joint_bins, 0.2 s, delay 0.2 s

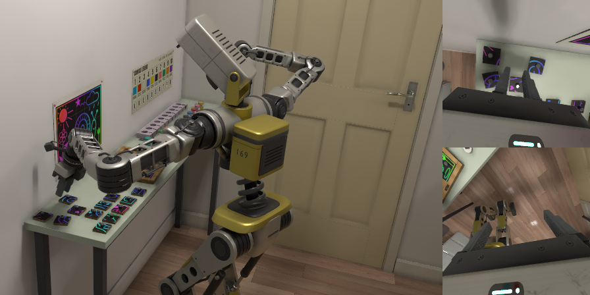R joints -4 107 34 131 -57 100 -131, 269 -300 257, 0 0 -100, 0 -100 0, 110. L joints 110 100 -115 123 -110 72 -136, 360 447 76, 33 11 -94, 32 -95 0, 26. Torso joints 354. Base. Camera -942 1292 904, 57 -72 -39, -76 -65 9

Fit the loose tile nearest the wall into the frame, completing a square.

128 128 128 128 128 128 128 255 122 127 125 117 121 120 138 61 128 128 128 128
